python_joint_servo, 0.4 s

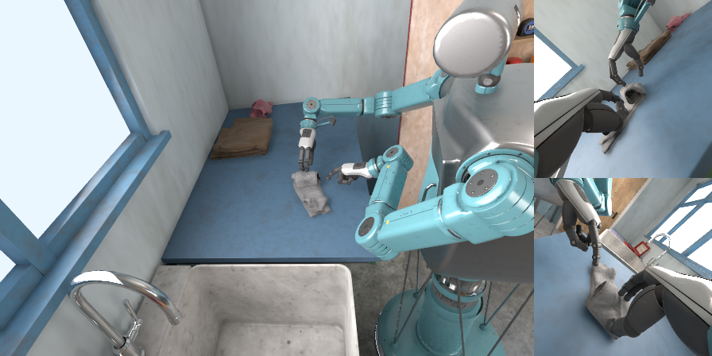R joints 50 39 -34 69 102 -82 -77, 517 -235 914, 1 28 -96, 6 96 28, 47, tips 15 16 124, 21 78 125, 4 78 126. L joints 46 -11 -91 95 -18 -102 84, 371 -148 890, 34 -3 -94, -94 8 -34, 0, tips 33 -78 95, 29 -110 121, 5 -40 64. Torso joints 327. Base. Camera 248 707 1634, 34 -72 -61, -94 -30 -17
right.servo_j([0.868, 0.689, -0.602, 1.212, 1.782, -1.426, -1.342])
right.gripper.move(0.047)
right.move_thumb(0.015, 0.016, 0.124)
right.move_index(0.021, 0.078, 0.125)
right.move_middle(0.004, 0.078, 0.126)
left.servo_j([0.803, -0.191, -1.593, 1.665, -0.307, -1.782, 1.462])
left.gripper.move(0.000)
left.move_thumb(0.033, -0.078, 0.095)
left.move_index(0.029, -0.110, 0.121)
left.move_middle(0.005, -0.040, 0.064)
torso.move(0.327)
base.move(0.000, 0.000, 0.000)

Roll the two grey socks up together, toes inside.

right.servo_j([0.844, 0.657, -0.608, 1.151, 1.766, -1.405, -1.407])
right.move_thumb(0.016, 0.016, 0.124)
right.move_index(0.021, 0.079, 0.125)
left.move_thumb(0.033, -0.079, 0.095)
left.move_index(0.029, -0.111, 0.122)
left.move_middle(0.005, -0.039, 0.065)
